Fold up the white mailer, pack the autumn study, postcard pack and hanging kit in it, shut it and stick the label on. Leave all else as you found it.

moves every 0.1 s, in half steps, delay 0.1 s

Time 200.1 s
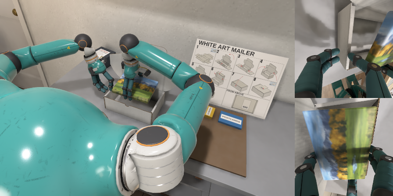C542 R495647429507598517460518410124t500424645i512565647m488566647e548604375 L462658438540590482582457463020t500519646i512482646m488482646e370618422

R500540504
R498540504
R500528500
R499522497
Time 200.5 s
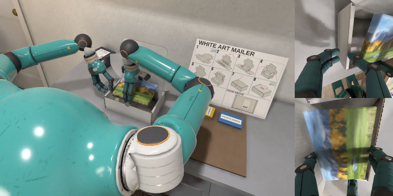C542 R495653430507598517460518410124t500425645i512565647m488566647e548608374 L462658438540590482582457463020t500519646i512482646m488482646e370618421

R498520495
R497522496
R499526497
R500530500
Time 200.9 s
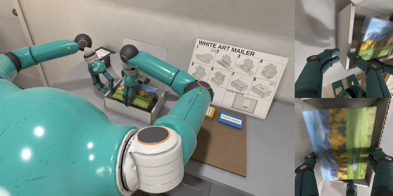C542 R494659429507598517459518410124t500424645i512565647m488565647e548611373 L462658438540590482582457463020t500519646i512482646m488482646e370618421

R501534503 L498508499
R500534504 L500502500
R501542503t500513505i500489502m500493502 L500494500t500499499
R502544501t500521507i500490501m500491501 L501488503
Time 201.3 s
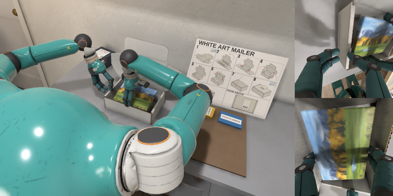C542 R495662430508598519459521411126t500420643i512562647m488563648e548612373 L462658438539590483582457463020t500519646i512482646m488482646e370618422

R502546501 L501484503
R501546498 L502482505
R501550498 L502482505t500501500
Lt500501501
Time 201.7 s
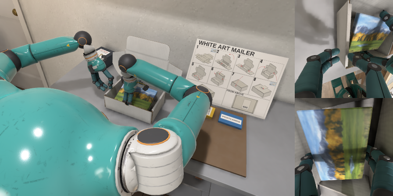C542 R495665430510597524459526413126t500415640i512558648m488558649e548614372 L462654437539590483583457463019t500518645i512482646m488482646e371616422

hold
R503544499 L504500506
hold
hold
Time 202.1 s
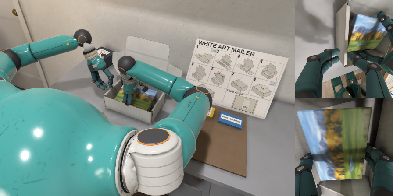C542 R495666430511596526459528413126t500415640i512557648m488558649e548615372 L462653437539591483583458463020t500519646i512482646m488482646e371616423

hold
Rt500528509i500496500m500497500 L501500507
L502502510
L502502510
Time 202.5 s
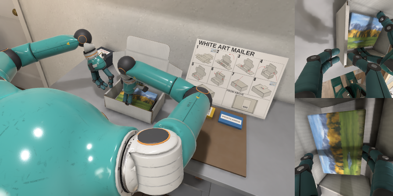C542 R495666430511596526459528413123t500414640i512554649m488555649e548615372 L463653437539591483583458463020t500519646i512482646m488482646e371616423

hold
Rt500526509i500497499m500498499
Rt500523508i500500499m500501499
R503540499t500522508m500502499
R504536497t500519507i500505499m500506499
R502532496t500515507i500511499m500511499
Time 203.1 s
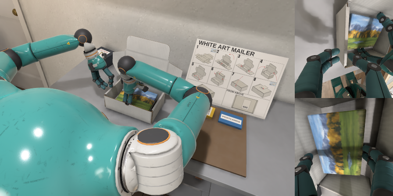C542 R495666431511596526459528413123t500415639i512555648m488555648e548615372 L463653438539591483583457463020t500519646i512482646m488482646e371616423

R502530496t500513506i500515498m500514498
R502526496t500515507i500515498m500514498
R502522496t500518508i500513497m500512497
R502518496t500521509i500511497m500511497
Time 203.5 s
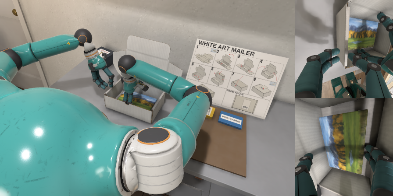C542 R495665431510596525459527413126t500415639i512564648m488564648e548614372 L463653438539591483583457463020t500519646i512482646m488482646e371616423

R501514494t500524509i500509497m500509497
R500512491484496506500t500524508
R500508491t500519507i500499500m500499500
R497508492t500520507i500493502m500493502
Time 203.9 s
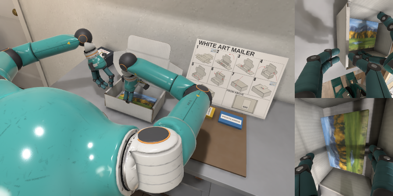C542 R495664431510597523459525412126t500418641i512572647m488572647e548613373 L463653439539590482583457463020t500519646i512482646m488482646e371616423

R499510493t500523507i500488503m500488503
hold
Rt500507503i500504498m500504498
R500520496t500507503
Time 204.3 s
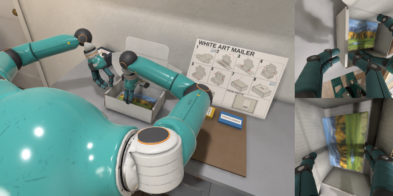C542 R495663431509597522460524411122t500423643i512562649m488562649e548612373 L463652438539591483583457463020t500519646i512482646m488482646e371615423

R500514496t500511502i500502497m500502497
R500490496t500512503
R503462495t500513503i500497499m500498499
R516436490i500501500m500501500
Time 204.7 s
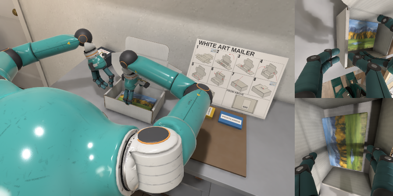C542 R495662430509598520460522411121t500426644i512564647m488564647e548612373 L463653439539590482583457463020t500519646i512482646m488482646e371616423

R532426478t500507502i500496501m500496501
R558452461t500511503i500491502m500491502
R581482449t500500501i500498500m500499500
R592496446t500504500i500496500m500496500
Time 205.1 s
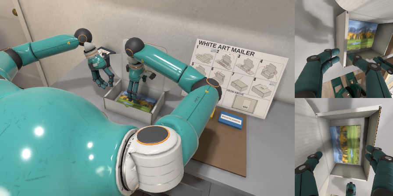C542 R502648425507598518460520410107t500438647i512561647m488561647e555605370 L463653439539590483583457463020t500519646i512482646m488482646e371615423

R593496446t500496498i500505499m500504499
R593498448m500503499
R593500453496502500500t500501498i500497499m500498499
R597502466t500505499i500496499
